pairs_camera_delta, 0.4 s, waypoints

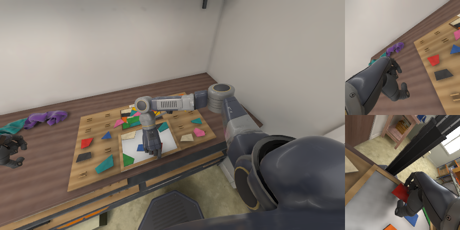R -79 172 569, -7 67 74, 31 72 -62, 27, tips 16 18 107, 16 76 107, 6 44 73, -10 40 65, -21 39 58. L -526 143 410, 0 65 76, 51 65 -56, 18, tips 16 -23 106, 17 -70 107, 6 -44 74, -10 -40 66, -21 -39 60. Base. Camera 1415, 0 -65 -76

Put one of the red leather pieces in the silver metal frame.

R: position x=+0 y=+0 z=+3 rotation rx=+0.5 ry=+0.3 rz=-0.6 grip=-1 thumb thumb_x=+0 thumb_y=+1 thumb_z=-1 index index_x=+0 index_y=-1 index_z=+0 middle middle_x=+0 middle_y=+0 middle_z=+0 ring ring_x=+0 ring_y=+0 ring_z=+0 little little_x=+0 little_y=+0 little_z=+0 | L: position x=+0 y=+0 z=+0 grip=+1 thumb thumb_x=+0 thumb_y=+1 thumb_z=+0 index index_x=+0 index_y=+0 index_z=+0 middle middle_x=+0 middle_y=+0 middle_z=+0 ring ring_x=+0 ring_y=+0 ring_z=+0 little little_x=+0 little_y=+0 little_z=+0 | base forward=+0 left=+0 turn_left=+0.0
